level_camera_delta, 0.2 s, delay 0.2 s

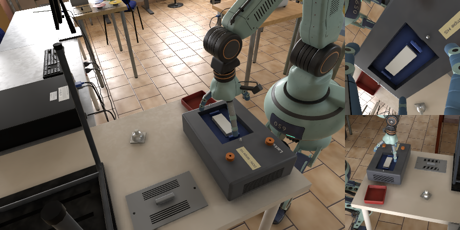R 136 503 580, 13 99 9, -81 16 -56, 142, tips 0 -90 142, 77 45 142, -77 45 143. Base. Camera 664, -6 65 76, 100 9 0

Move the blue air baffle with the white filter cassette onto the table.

R534512535502524497500t500501500i500500500m500500500
